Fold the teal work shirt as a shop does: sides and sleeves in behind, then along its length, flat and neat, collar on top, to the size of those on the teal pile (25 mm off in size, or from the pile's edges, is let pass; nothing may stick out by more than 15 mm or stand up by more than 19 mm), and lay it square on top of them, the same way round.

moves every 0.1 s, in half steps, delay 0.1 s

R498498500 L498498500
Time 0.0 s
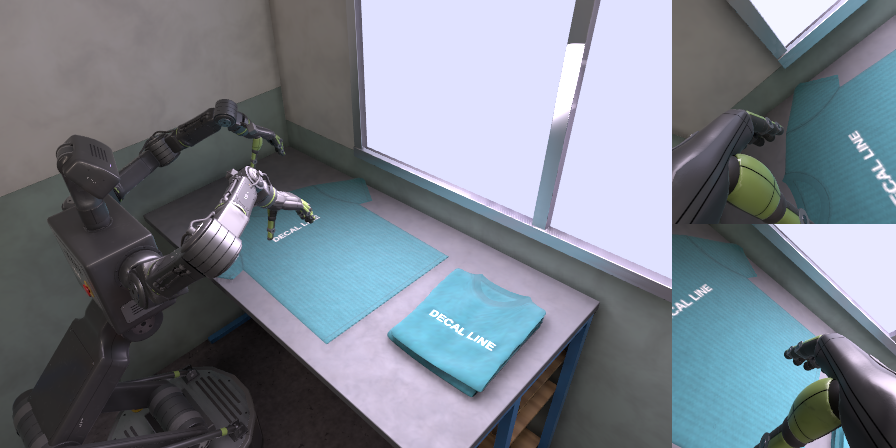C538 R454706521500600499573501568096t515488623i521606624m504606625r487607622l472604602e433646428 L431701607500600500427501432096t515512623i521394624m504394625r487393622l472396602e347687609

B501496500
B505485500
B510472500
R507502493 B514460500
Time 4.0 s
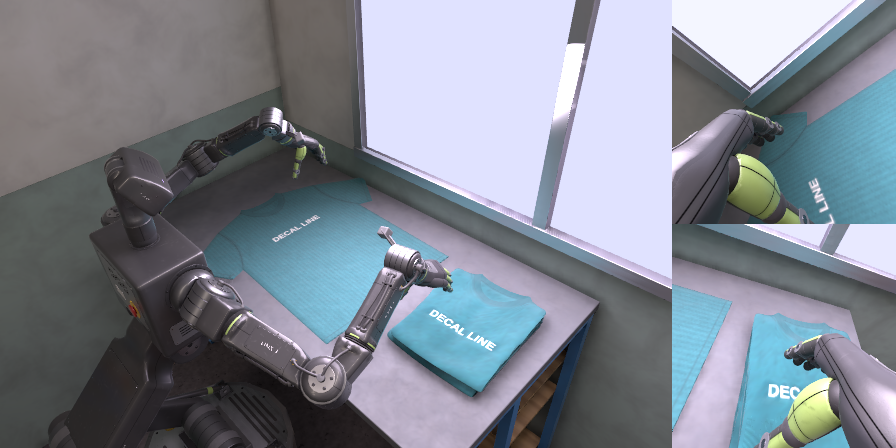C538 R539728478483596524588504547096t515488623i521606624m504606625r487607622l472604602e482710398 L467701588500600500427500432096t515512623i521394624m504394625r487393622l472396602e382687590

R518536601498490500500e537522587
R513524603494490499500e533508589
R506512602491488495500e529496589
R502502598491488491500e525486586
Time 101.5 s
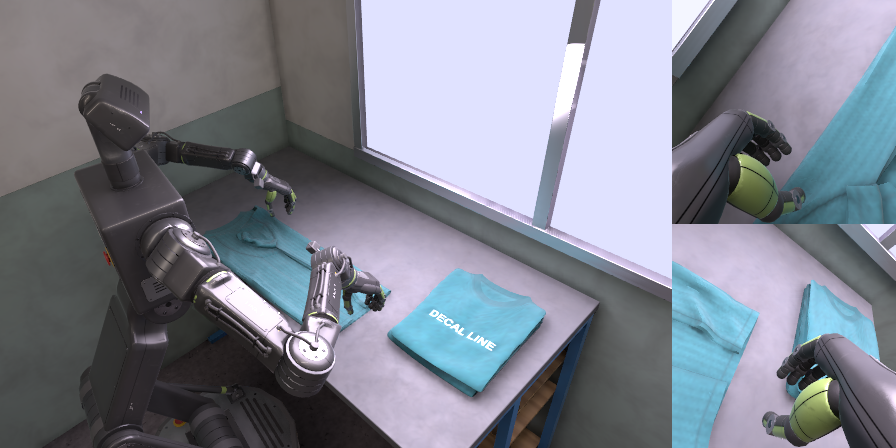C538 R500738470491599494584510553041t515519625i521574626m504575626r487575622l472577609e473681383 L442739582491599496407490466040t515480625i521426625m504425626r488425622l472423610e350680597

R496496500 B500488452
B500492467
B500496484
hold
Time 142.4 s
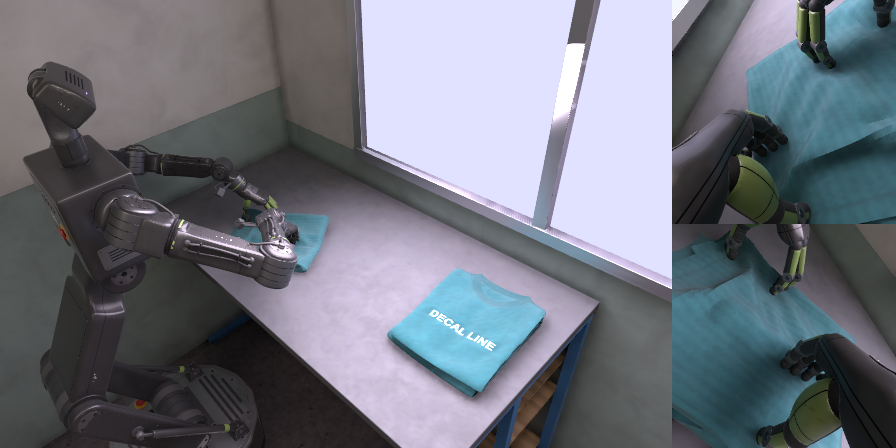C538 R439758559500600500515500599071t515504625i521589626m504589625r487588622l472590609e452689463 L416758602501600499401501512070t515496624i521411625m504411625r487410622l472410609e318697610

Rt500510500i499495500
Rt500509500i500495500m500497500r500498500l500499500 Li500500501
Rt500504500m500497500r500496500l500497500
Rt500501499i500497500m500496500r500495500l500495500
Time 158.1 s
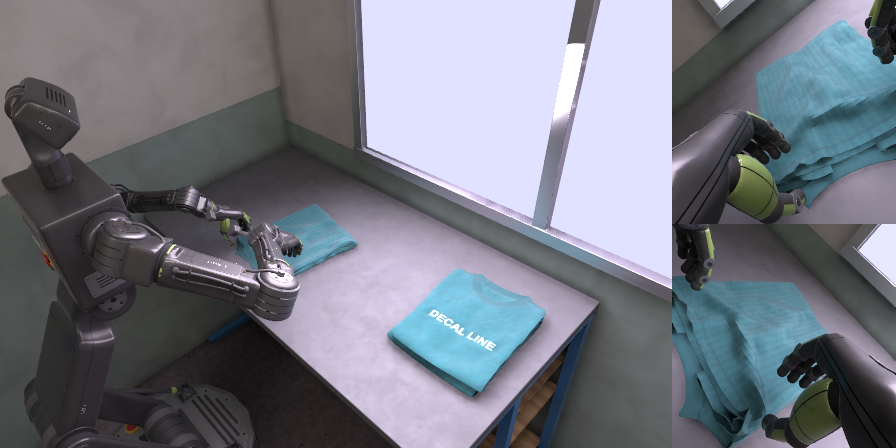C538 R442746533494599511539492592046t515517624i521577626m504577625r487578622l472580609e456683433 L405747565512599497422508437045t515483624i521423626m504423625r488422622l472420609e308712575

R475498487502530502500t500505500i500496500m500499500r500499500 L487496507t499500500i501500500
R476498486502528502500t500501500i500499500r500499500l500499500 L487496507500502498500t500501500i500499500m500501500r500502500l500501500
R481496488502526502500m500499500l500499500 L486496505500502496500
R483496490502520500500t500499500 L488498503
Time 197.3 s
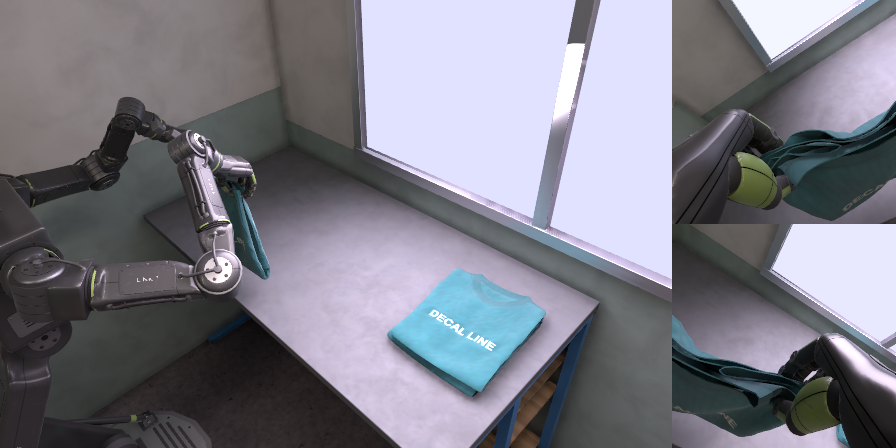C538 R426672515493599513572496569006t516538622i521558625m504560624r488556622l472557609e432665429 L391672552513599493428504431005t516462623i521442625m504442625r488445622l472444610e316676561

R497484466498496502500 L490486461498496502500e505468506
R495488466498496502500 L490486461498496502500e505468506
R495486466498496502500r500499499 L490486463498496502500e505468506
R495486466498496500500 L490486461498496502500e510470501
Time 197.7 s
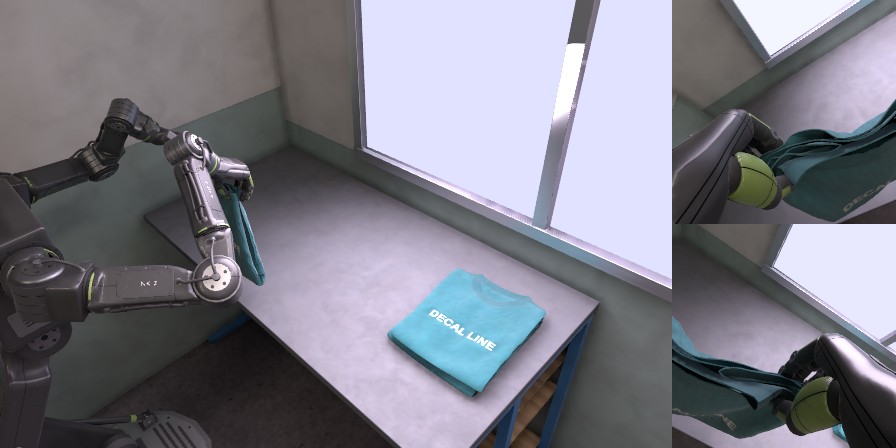C538 R425669506491599511570498571006t516538622i521558625m504559625r488556622l472557609e433664423 L389669542511599492430502429005t516462623i521442625m504442625r488445622l472444610e317669562

R495488466498496500500 L490488461498496502500e508468501
R495488466498496502500 L490488461496496502500e506464501
R495488466498496502500t500507498 L488488463e506460499
R493488467498496502500e503482466 L488488463498498500500e504460500
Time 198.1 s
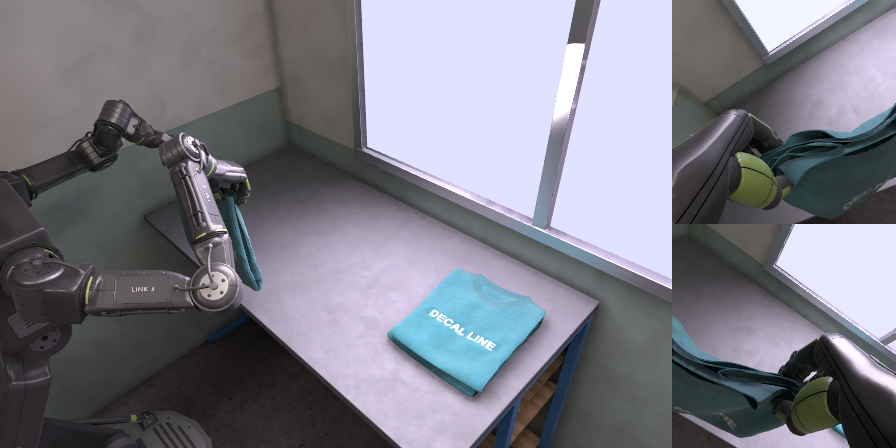C538 R424667499490599510568499573006t516538622i521558625m504559625r488555621l472557609e433664418 L387667533510599491432500426005t516462623i521442625m504442625r488445622l472444610e319661563

R493488467498496502500m500498499e502472460 L490488463498496500500e506460497
R495488466498496500500t500508498i499494499l500499500e500480464 L490488461498496502500e510460495
R495490466498496500500 L490490461498496502500e511466493
R495490466498496502500r500499500 L488490463498496502500e511466491
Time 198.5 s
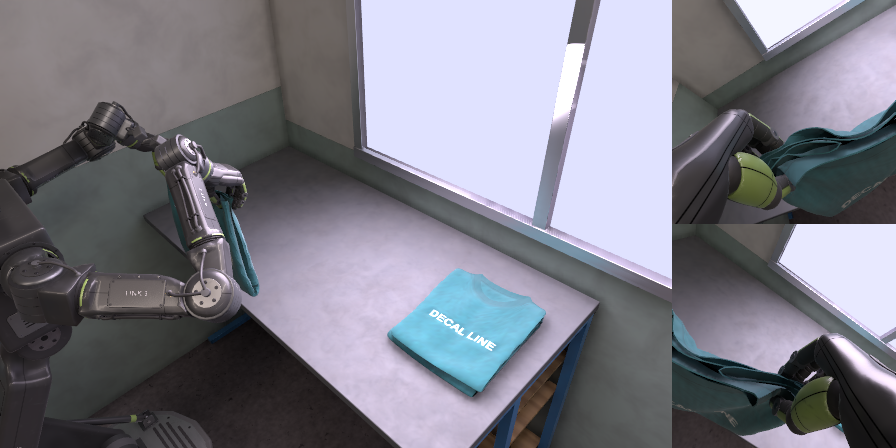C538 R423665492489599508566501575006t516538623i521558625m504559625r488555621l472557609e434660410 L386665525509599490434499425005t516462623i521442625m504442625r488445622l472444610e321652562

R493490467t500509497i500494498m500497499r500498500l500499500 L488490463498496502500e509462491
R493490467498496502500i500493498 L490490463498496500500e511464489
R493490467496496500500 L490490463498496500500e513468487
R495492468496496500500 L488492461496496502500e514470484
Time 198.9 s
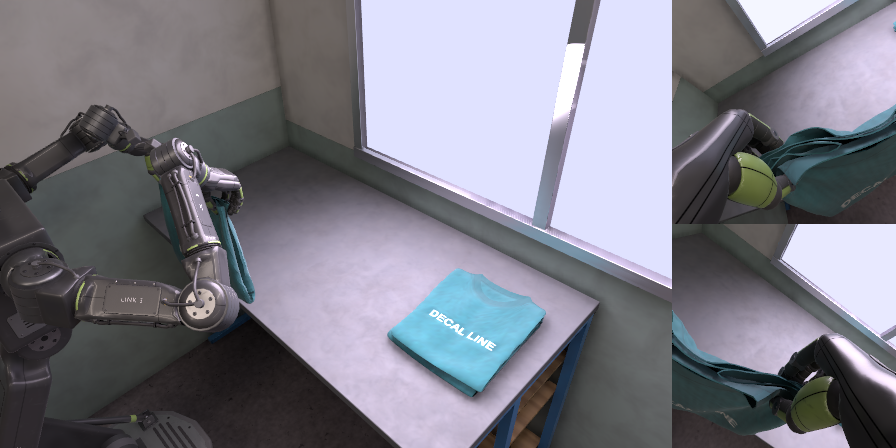C538 R423663484487599507564503577005t516538623i521558625m504558624r488554622l472556609e433659403 L384663516509599489436497423005t516462623i521442625m504442625r488445622l472444610e323644560

R493492469498496502500l500499500 L488492461e512464483
R493490467498496502500r500499500 L490492463498496500500e508458483
R493492467 L488492461498496502500e508458481
R495492466498496500500 L488492461498496502500e508460481
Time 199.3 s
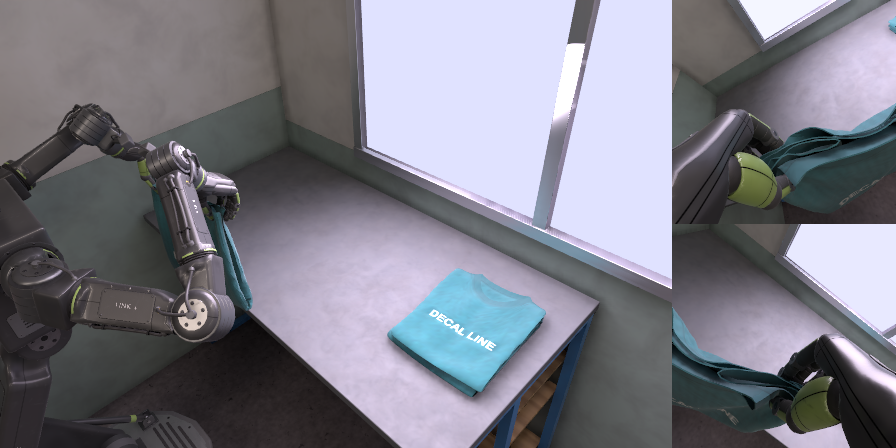C538 R422662478486599505562505579005t516538623i521557625m504558624r488554622l472555609e432658397 L383662509508599488438495422005t515462623i521442625m504442625r488445622l472444610e326636556

R495492466498496502500 L488492463498496500500e506458479
R493492467498496502500t500510497 L488492463498496500500e504456478
R493492469496496500500 L490492461496496502500e504454476
R495492468496496500500 L490492461e503454474
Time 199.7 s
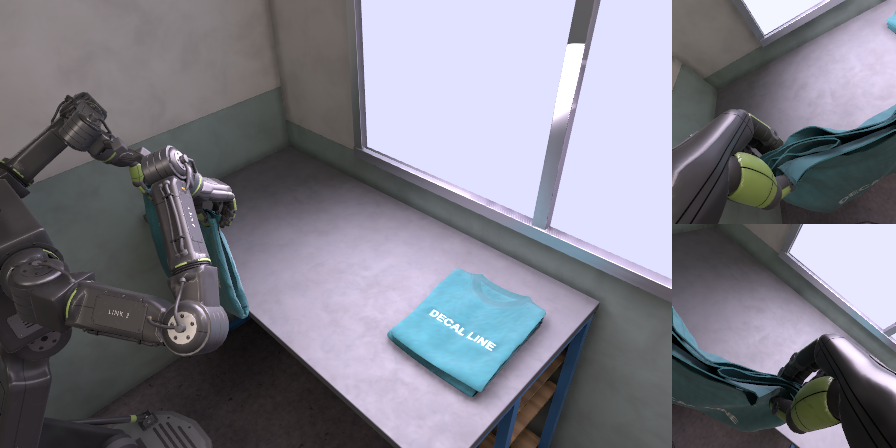C538 R421661469485599503559507580005t516538623i521557625m504558624r488554622l472555609e430658390 L381661499508599487441494420005t515462623i521442625m504442625r488445622l472444610e327626551

R495492466498496502500m500497500r500499500 L488492463498496500500e503456472
R493494467498496502500 L488494463498496500500e501458470
R493494467498496500500i500493498 L490492461498496502500e501456466
R493494467498496500500t500511497i500492498m500496499r500498500l501499500 L490492461498496500500e500456464
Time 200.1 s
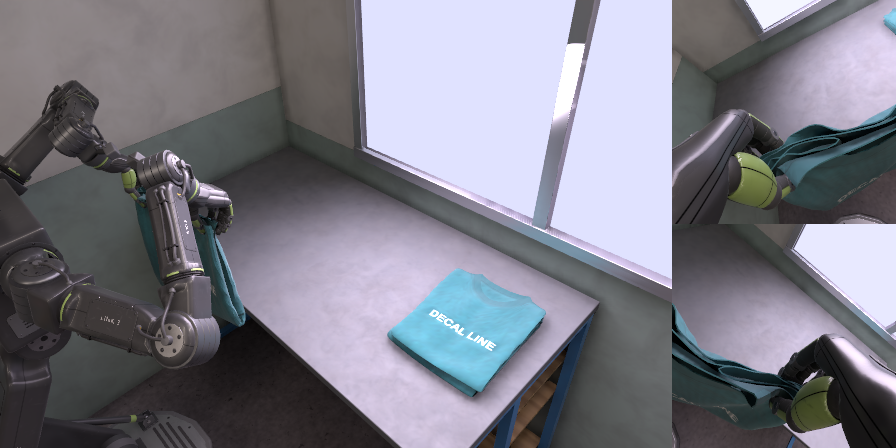C538 R420660462483599501557509582005t516538624i521558625m504558625r488553622l472555609e428657383 L379660491507599485443492418005t515462623i521442625m504442625r488445622l472444610e327616545

R493494467498496502500t500511496 L488494461498496500500e498458464
R493494467t500512496l500499500 L488494461496496500500e496460462
R493494467496496500500i499492497m501496498r500498499l500499500 L490494463496496500500e496462462
R493494471l500499500 L491494469498496500500e496468464
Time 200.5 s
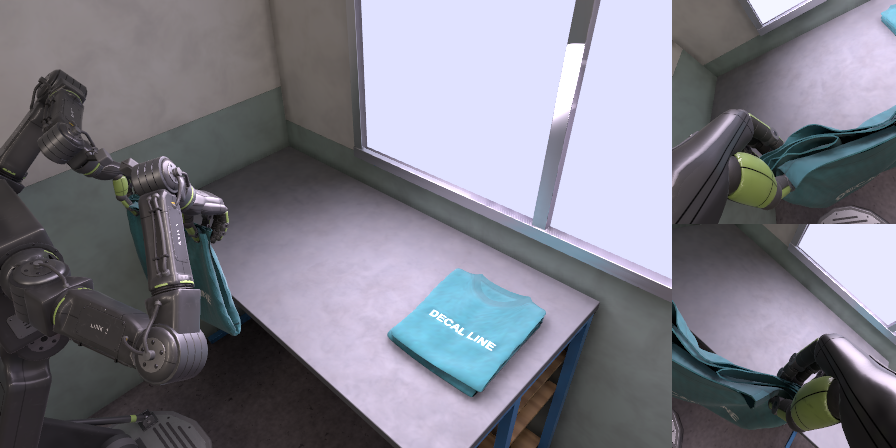C538 R419659454482598500555510583005t516537624i521557626m504557625r488552622l473554609e424656375 L377659482506599484446490417005t515462623i521442625m504442625r488445622l472444610e327607537

R496496478498498500500 L491496475e499476470
R496496484r500499500 L492498481498498502500e504488479
R497496488500498500500 L495496486
L495496492
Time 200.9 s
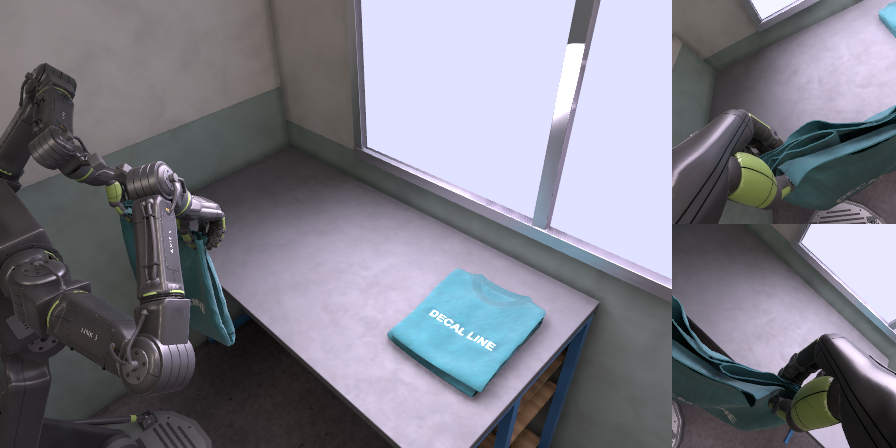C538 R419658449482598498553512584005t516537624i521557626m505557625r487551622l473553609e421655370 L376659475505598483448488416005t515462623i521442625m504442625r488445622l472444610e326601531

hold
R496496500 L496498500
hold
hold
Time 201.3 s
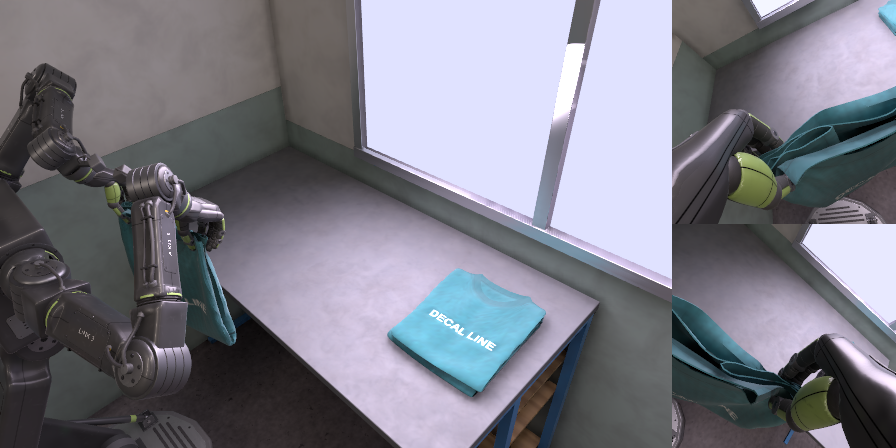C538 R419658448482598497552512585005t516537624i521557626m505557625r487551622l473553609e420654369 L376658474505598483448488415005t515462623i521442625m504442625r488445622l472444610e327601530

hold
L496498500
L494498503
R494496501
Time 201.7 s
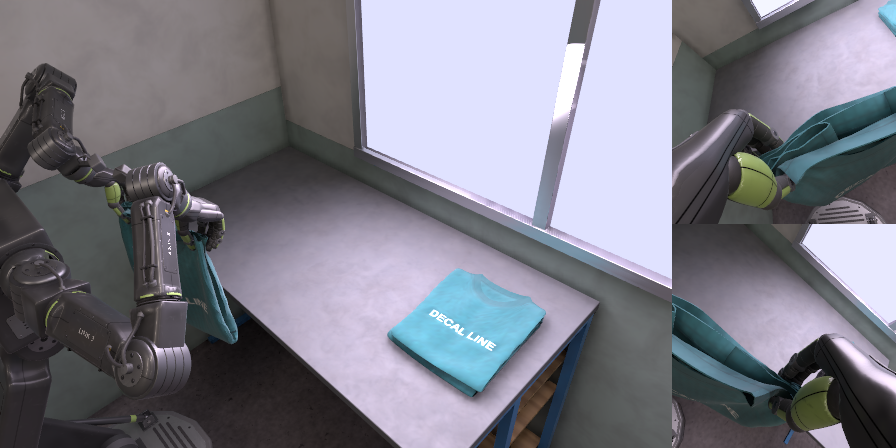C538 R419658448482598497552512585005t516537624i521557626m505557625r487551622l473553609e420654369 L376658474505598483448488416005t515462623i521442625m504442625r488445622l472444610e327601530

hold
hold
hold
R498498500
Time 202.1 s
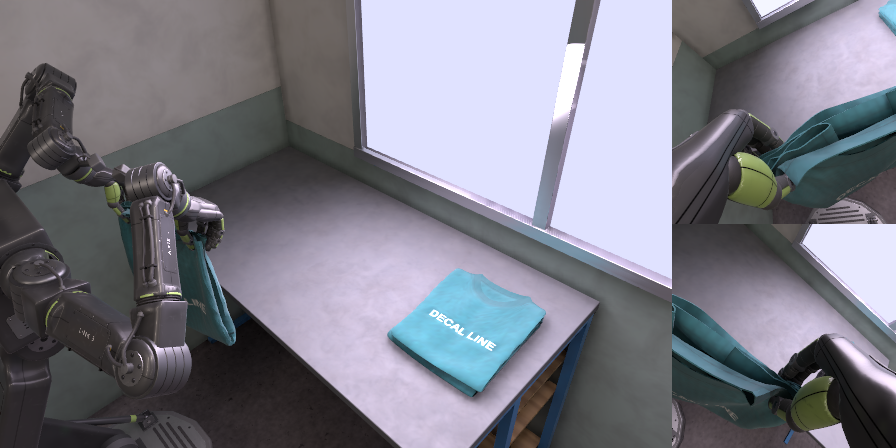C538 R419658448482598497552512585005t516537624i521557626m505557625r487551622l473553609e420654369 L375658475505598483448488416005t515462623i521442625m504442625r488445622l472444610e326601531

hold
hold
hold
hold
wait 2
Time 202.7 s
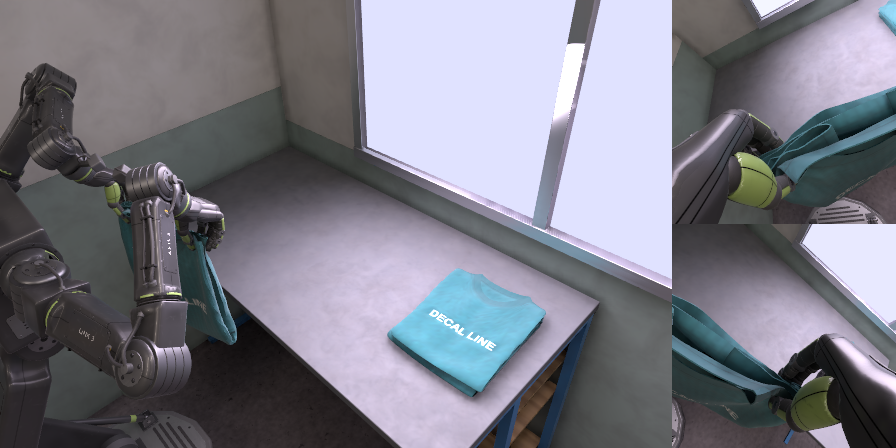C538 R419658448482598497552512585005t516537624i521557626m505557625r487551622l473553609e420654369 L375659475505598483448488416005t515462623i521442625m504442625r488445622l472444610e326601531

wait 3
B502498499
B507495498
B513490496
B520485494
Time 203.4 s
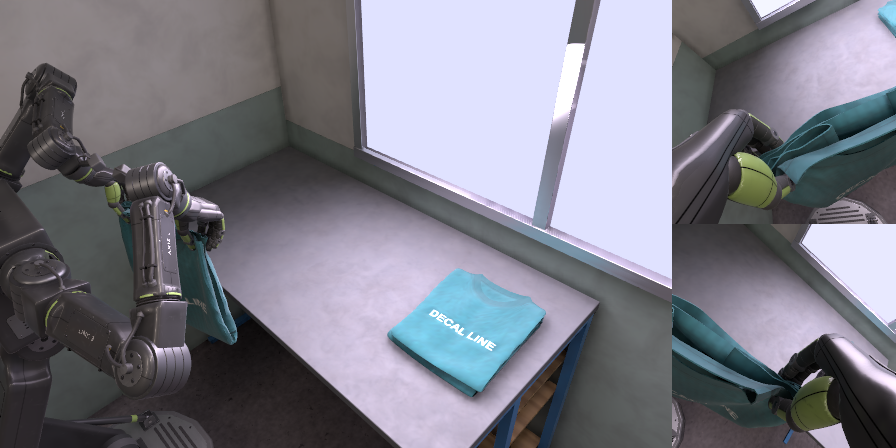C538 R419658447483598498552511584005t516537624i521557626m505557625r487551622l473553609e421654369 L376658475505598483448488416005t515462623i521442625m504442625r488445622l472444610e328601531

L506500501500500500500 B526480493
B531476492
B536473490
B540470488
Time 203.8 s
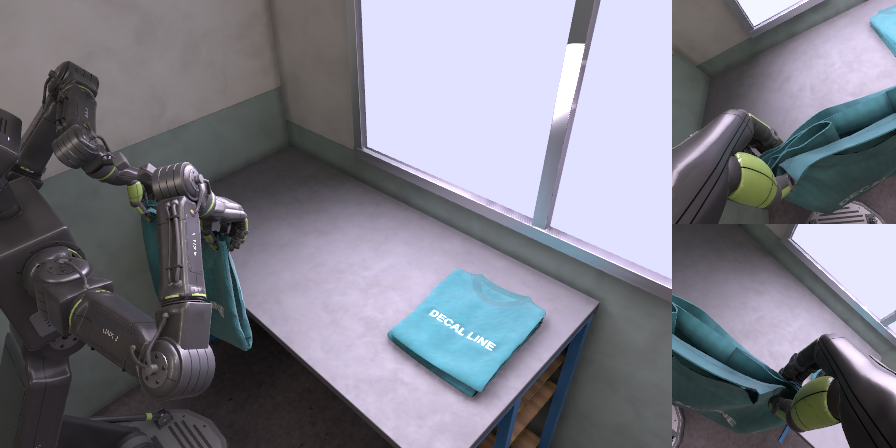C538 R433658446482598498554511583005t516537624i521557626m505557625r487551622l473553609e433654367 L391658474505598483446488417005t515462623i521442625m504442625r488445622l472444610e344601531

B544467487
B547463486
R498498502 B551461485
B553459485
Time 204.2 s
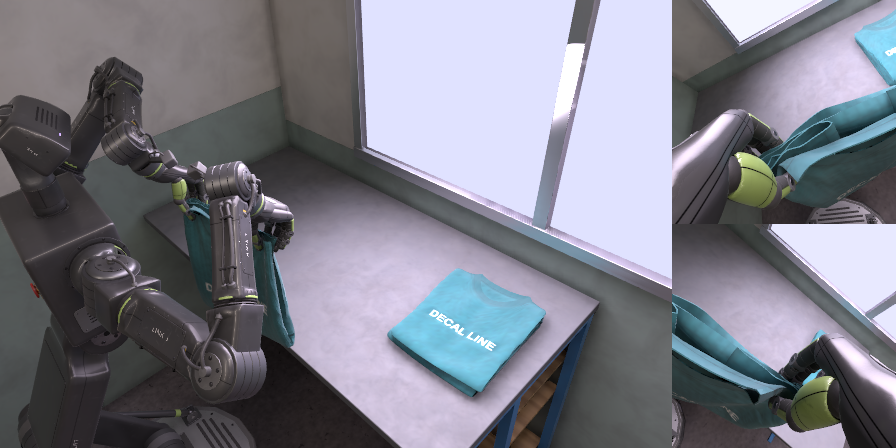C538 R457658444482598499557512581005t516537624i521557626m505557625r487551622l473553609e454654365 L416658474504598482443488419005t515462623i521442625m504442625r488445622l472444610e371601532

B555458484
B555457484
B556457484
B555458484
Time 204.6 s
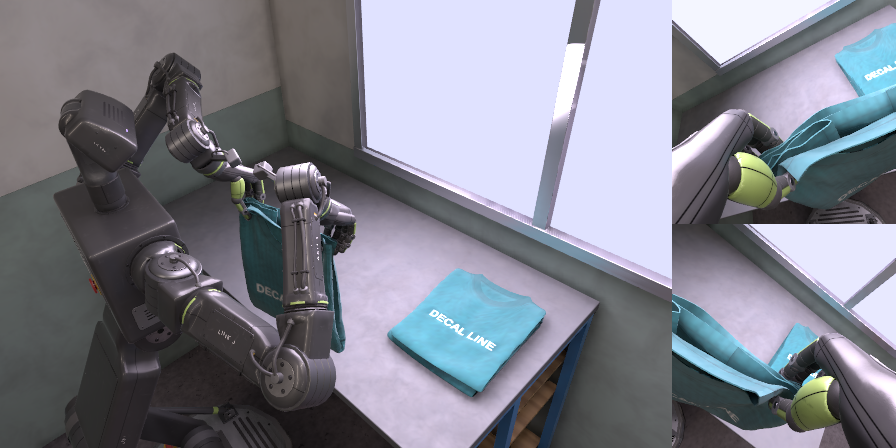C538 R488658439482598499561512578005t516537624i521557626m505557625r487551622l473553609e480654361 L448659471503598482439488422005t515462623i521442625m504442625r488445622l472444610e405601532

B554459484
B553459485
B551461485
B547463486
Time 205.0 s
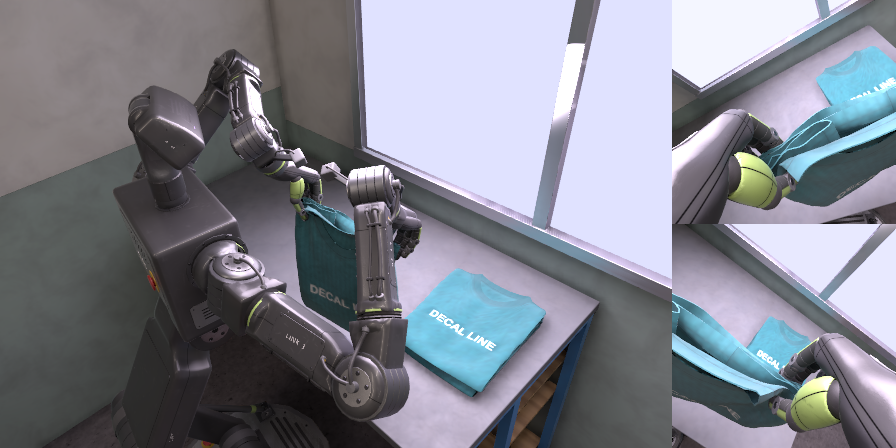C538 R517658434482598500565512575005t516537624i521557626m505557625r487551622l473553609e506654355 L479658467503598482435488425005t515462623i521442625m504442625r488445622l472444610e439601530

B544466487
B540470488
B536473489
B531477491
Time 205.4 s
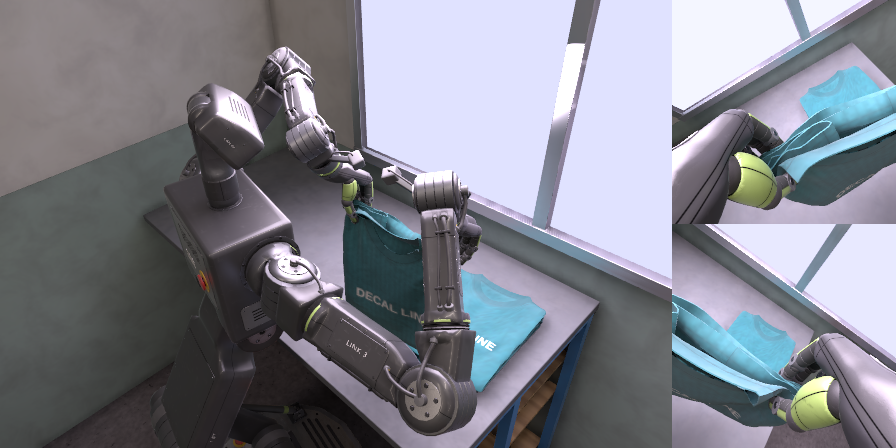C538 R542658427482598501568512572005t516537624i521557626m505557625r487551622l473553609e527654350 L505659462502598482432488428005t515462623i521442625m504442625r488445622l472444610e467601527

B526481493
B520485495
B514489496
B507494498
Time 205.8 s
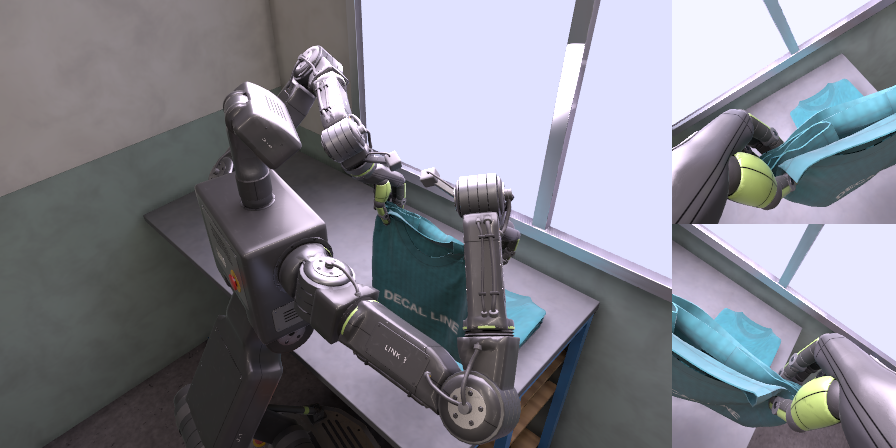C538 R555658424482598501570512571005t516537624i521557626m505557625r487551622l473553609e539654346 L519659460501598482430488429005t516462623i521442625m504442625r488445622l472444610e484601525

hold
hold
hold
hold
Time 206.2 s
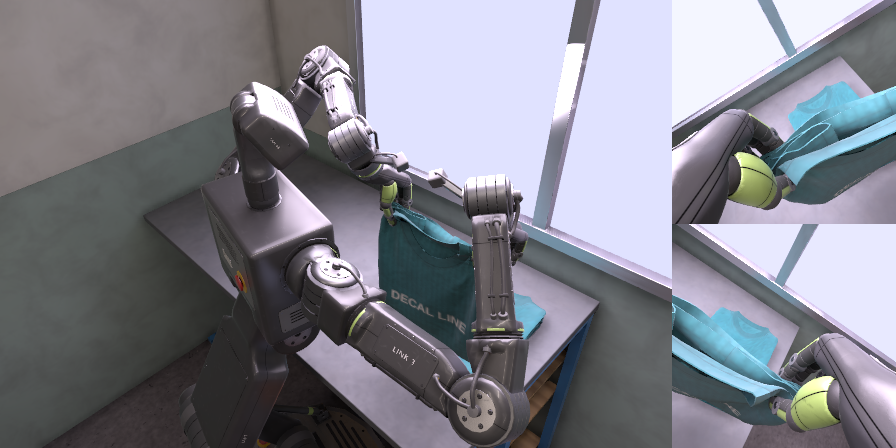C538 R557658423482598502570512571005t516537624i521557626m505557625r487551622l473553609e541654346 L521658458501598482430488430005t516462623i521442625m504442625r488445622l472444610e486601524

hold
hold
hold
hold
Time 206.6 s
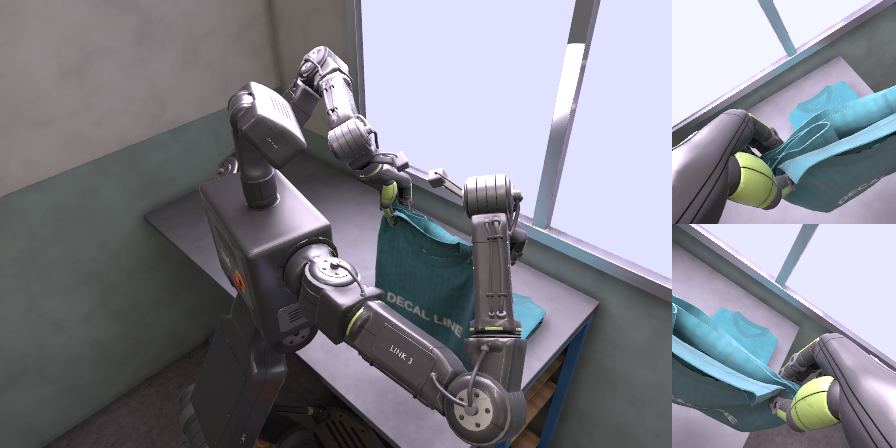C538 R558658423482598502570512571005t516537624i521557626m505557625r487551622l473553609e541654346 L522659459501598482430488430005t516462623i521442625m504442625r488445622l472444610e487601524

hold
hold
hold
hold
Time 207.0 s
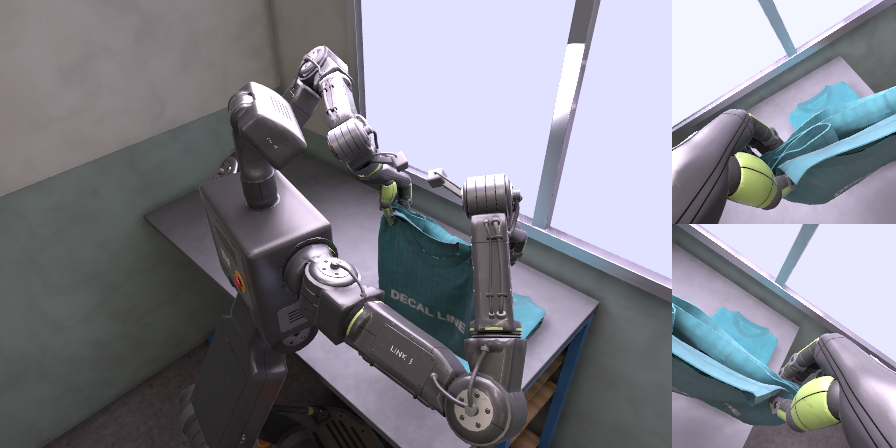C538 R558658423482598502570512571005t516537624i521557626m505557625r487551622l473553609e541654346 L522658459501598482430488430005t516462623i521442625m504442625r488445622l472444610e487601524

hold
hold
hold
hold
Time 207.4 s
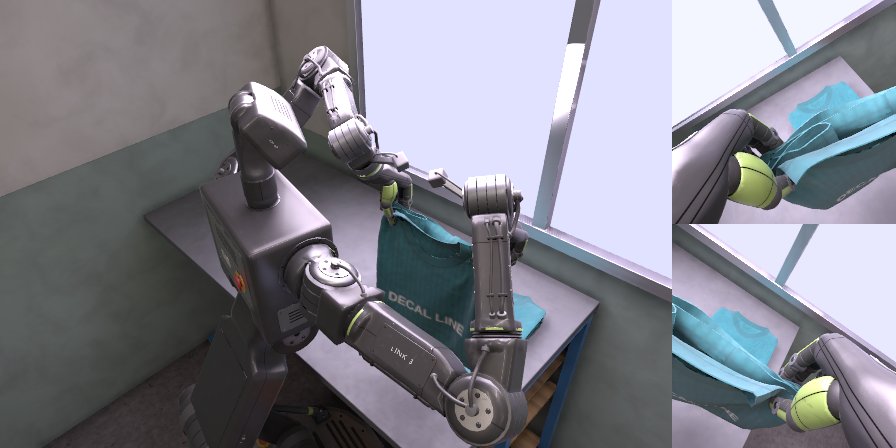C538 R558658423482598502570512571005t516537624i521557626m505557625r487551622l473553609e541654346 L522659459501598482430488430005t516462623i521442625m504442625r488445622l472444610e487601524

hold
hold
hold
hold
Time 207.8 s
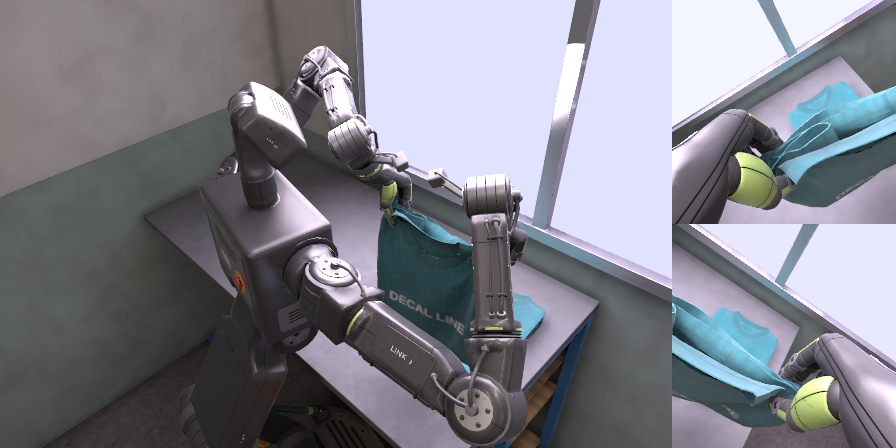C538 R558658423482598502570512571005t516537624i521557626m505557625r487551622l473553609e541654346 L522658459501598482430488430005t516462623i521442625m504442625r488445622l472444610e487601524

hold
R496502500 L496502500
R496514500e498516498 L496514500e502516498
R498528500e500534500 L496530500e502534498
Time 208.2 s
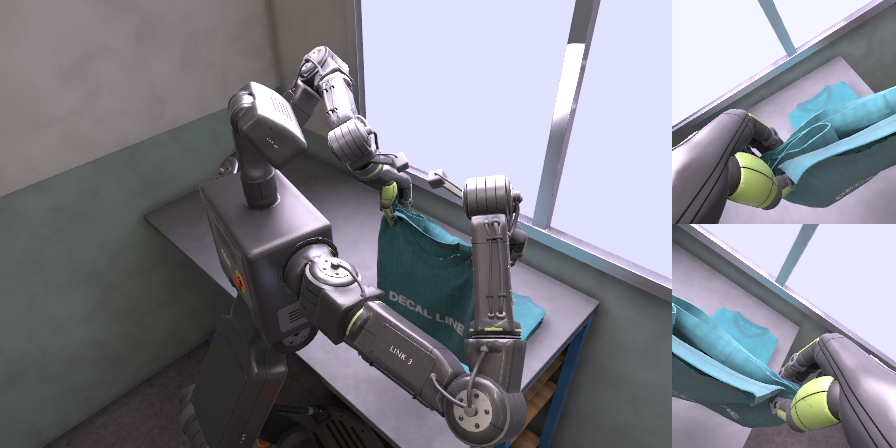C538 R558659423482598502570512571005t516537624i521557626m505557625r487551622l473553609e541654345 L522659458501598482430488429005t516462623i521442625m504442625r488445622l472444610e487601524

R498542500e496542496 L496544500e502544498
R496550500e489540489 L498550500e504546498
R496546500e491540493 L498546502e504544498
R496538502e498540498 L496538502e502540498
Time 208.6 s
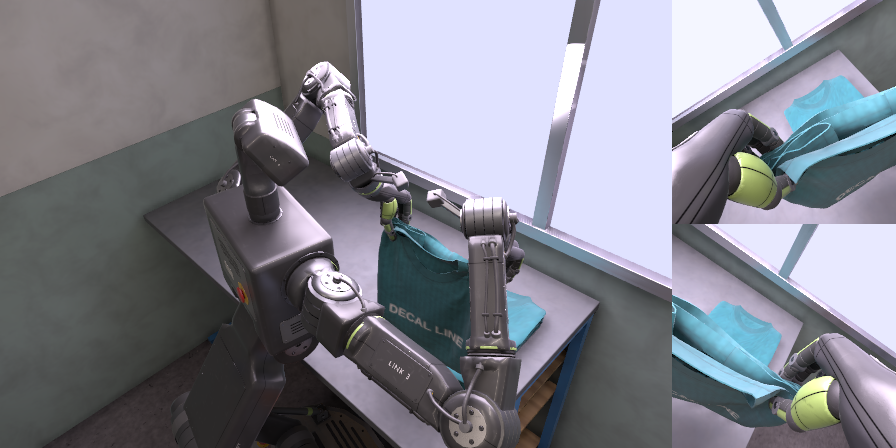C538 R558670422482598501570512570005t516537624i521557626m505557625r487551622l473553609e540662344 L522670458501598482430488430005t516462623i521442625m504442625r488445622l472444610e487610524

R498532502e500538500 L496534502e500538498
R498534502e500538500 L496534502e500538498
R496528502e504540504 L496528502e498536498
R496514500e509530507 L498514500e498526496
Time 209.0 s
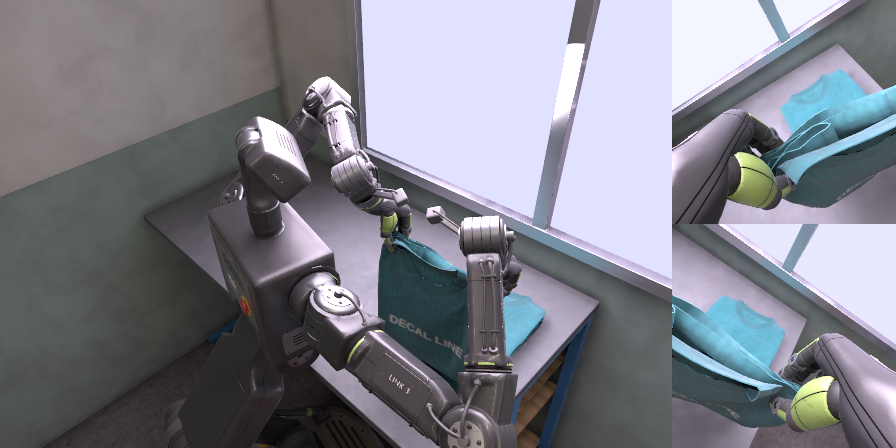C538 R558678423482598501570512571005t516537624i521557626m505557625r487551622l473553609e540671344 L522678459501598482430488430005t516462623i521442625m504442625r488445622l472444610e487619524

Re504512504 L498502500
hold
hold
hold
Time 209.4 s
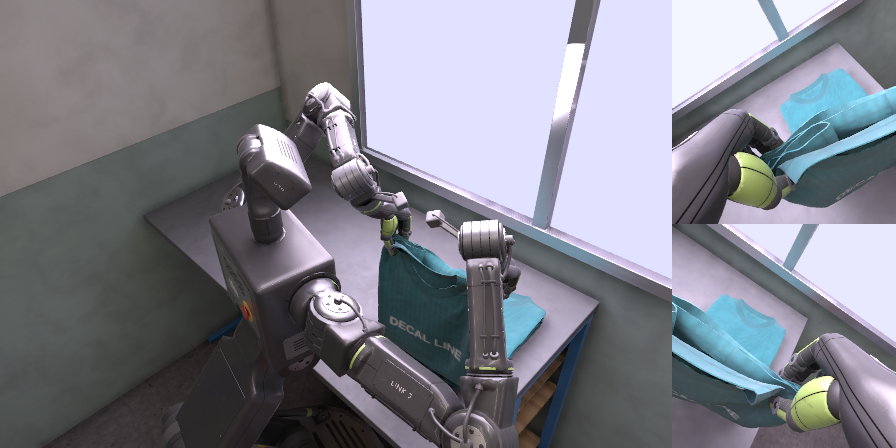C538 R558679423482598502570512571005t516537624i521557626m505557625r487551622l473553609e541675346 L522679458501598482430488430005t516462623i521442625m504442625r488445622l472444610e487622524

hold
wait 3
R500498504 L498498504
R503498508 L501498506
R505500510 L505500508
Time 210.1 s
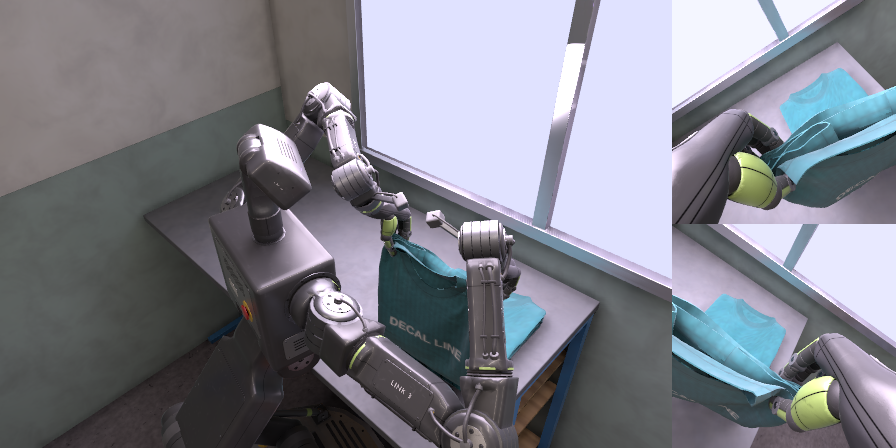C538 R558679423482598502570512571005t516537624i521557626m505557625r487551622l473553609e541675346 L522679459501598482430488430005t516462623i521442625m504442625r488445622l472444610e487622524

R507502509 L507502509
R509504511 L507504511
R509504511 L507506511
R507508511498500502500 L505510510498498500500
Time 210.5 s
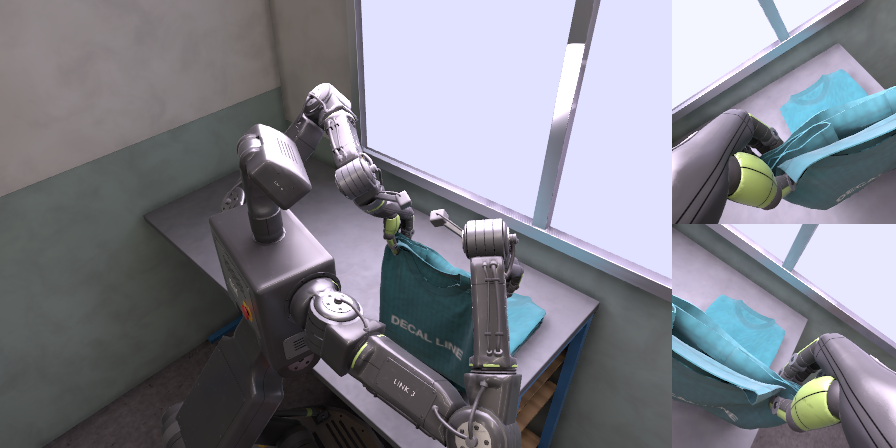C538 R560680425482598501570512571005t516537624i521557626m505557625r487551622l473553609e543676348 L524680460501598482430488430005t516462623i521442625m504442625r488445622l472444610e487623526

R505514510 L505512510
R505516508 L505514510498500500500
R503514508498500500500 L505516508498500502500
R505512510496500502500 L505514510498500502500
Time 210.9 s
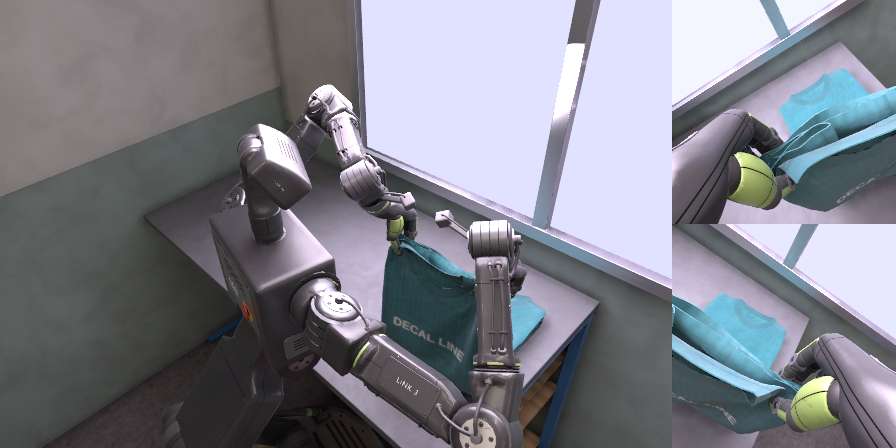C538 R562683426481598501570513570005t516537624i521557626m505557625r487551622l473553609e544677349 L526683462501598481431487429005t516462623i521442625m504442625r488445622l472444610e488625527

R507508511 L507510511498500502500
R510506515498500502500 L510506515496500502500
R510506515496500502500 L510506515496500502500
R512504515496500502500 L510506515496500502500
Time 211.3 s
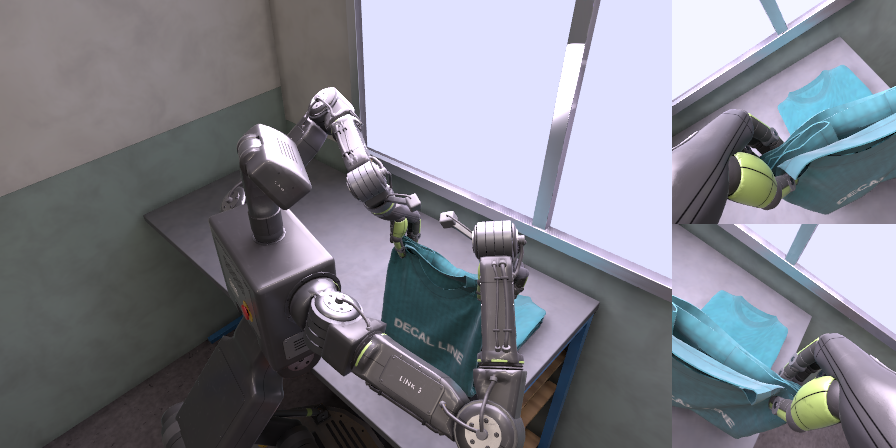C538 R564686429479598499569516570005t516537624i521557626m505557625r487551622l473553609e547679352 L528686464499598479431484429005t516462623i521442625m504442625r488445622l472444610e489628530

R512504515496500502500 L512506515496500502500
R510506515496500502500 L512506515496500502500
R510506515498500502500 L510506515496500502500
R509506513498500502500 L510506515498500502500
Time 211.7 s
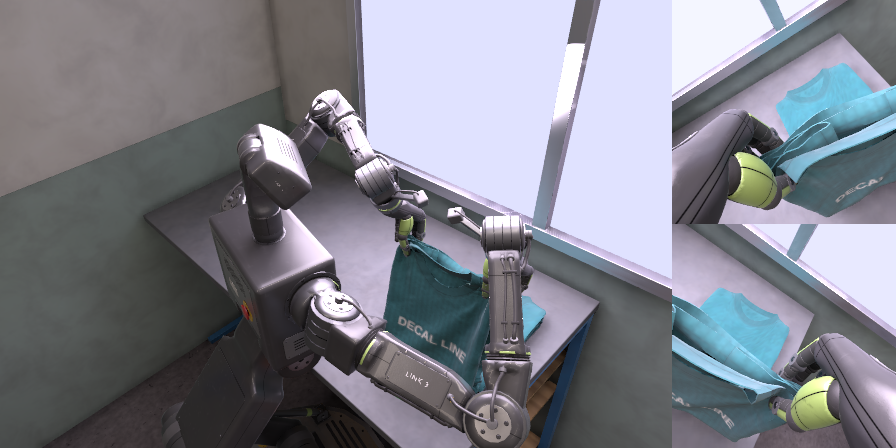C538 R567688432477597496569519570005t516537624i521557626m505557625r487551622l473553609e551680356 L531688467497597476431480430005t516462623i521442625m504442625r488445622l472444610e489631533

R509508513496500502500 L509506513498500502500
R509508513496500502500 L509506513496500502500
R510506515498500502500 L509508513496500502500
R510506515498500502500 L510508515496500502500
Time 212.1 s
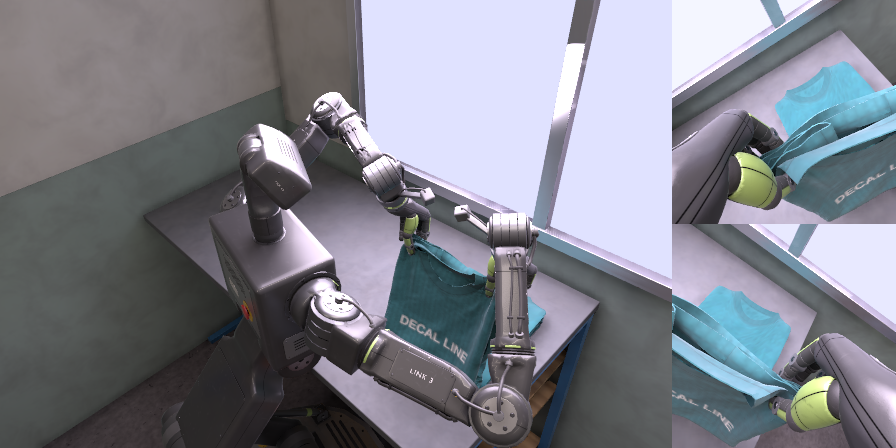C538 R570690434474596494568523569005t516537624i521557626m505557625r487551622l473553609e553681360 L533690470494596474432478430005t516462623i521442625m504442625r488445622l472444610e490633536

R509508513496500502500 L510508515
R509508513496500502500 L509508513498500502500
R509508513 L509508511496500502500
R509508513498500502500 L509508513496500502500
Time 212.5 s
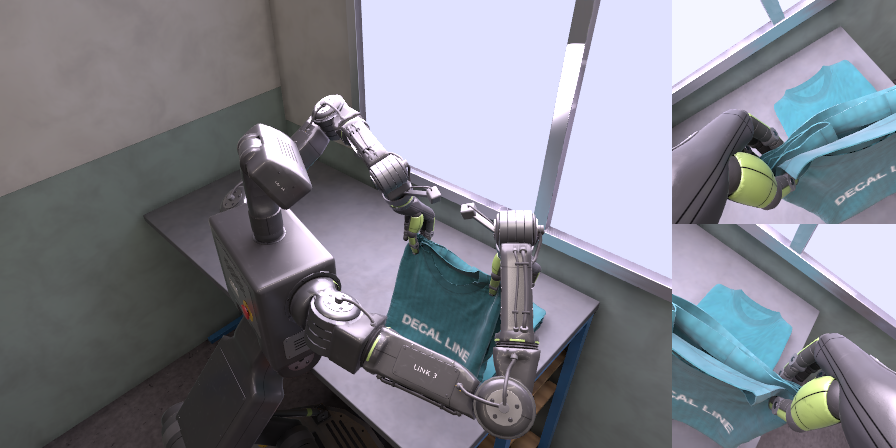C538 R572692437472596492568526569005t516537624i521557626m505557625r487551622l473553609e556683364 L536692473492596472432475431005t516462623i521442625m504442625r488445622l472444610e490636539

R507508513496500502500 L507508513498500502500
R507508513496500502500 L507510513498500502500
R507508511 L507510513
R509510511498500502500 L509510513496500502500
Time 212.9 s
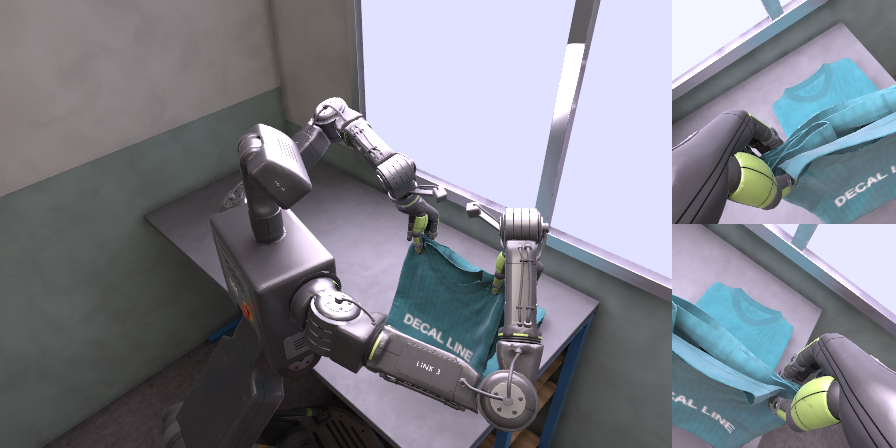C538 R575694440470595490567528568005t516537624i521557626m505557625r487551622l473553609e558684367 L539694476490595470433472431005t516462623i521442625m504442625r488445622l472444610e490639541

R509510511 L509510511
R509510513498500502500 L507510513498500502500e500506504
R507510513496500502500 L507510513e499504506
R507510511 L507510511498500500500
